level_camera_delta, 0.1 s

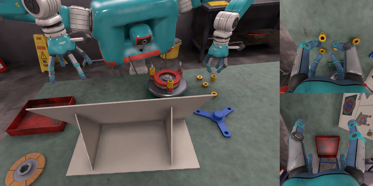R -266 266 465, 0 100 1, -67 1 -74, 126, tips 0 -73 123, 72 0 123, 0 72 123, -72 0 123. L 323 410 634, 0 100 0, 57 0 -82, 38, tips 0 26 123, 26 0 123, 0 -26 123, -25 0 123. Base. Camera 490, -6 64 76, 100 9 0

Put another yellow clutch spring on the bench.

R500500500 L465458479500500500499t500501500i501500500m500500500r500500500 B500500500
